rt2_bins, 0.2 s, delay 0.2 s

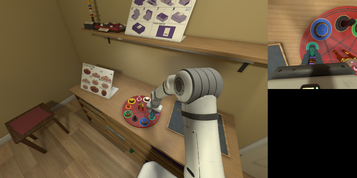R 465 321 66, 1 1 -100, -7 100 1, 17. Base. Camera -6 197 743, 63 42 -65, 55 -83 0

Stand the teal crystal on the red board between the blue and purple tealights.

0 128 128 125 128 128 128 255 128 128 128
